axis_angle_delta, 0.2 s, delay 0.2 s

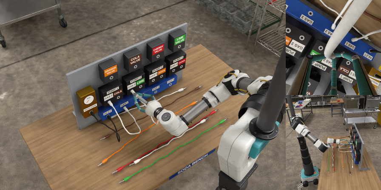R 674 -141 170, 95 -21 -24, 22 98 0, 2, tips 0 -8 199, 7 4 199, -4 5 198. Base. Camera -214 737 1492, 47 -50 -73, -73 -68 -1

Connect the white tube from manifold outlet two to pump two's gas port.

position: 1.6 -0.5 0.1; rotation: 0.39 0.49 -0.78 0.2; gripper: 3.2; thumb: 0.0 2.3 -0.9; index: -3.1 -1.8 -1.6; middle: 2.6 -1.8 -1.4
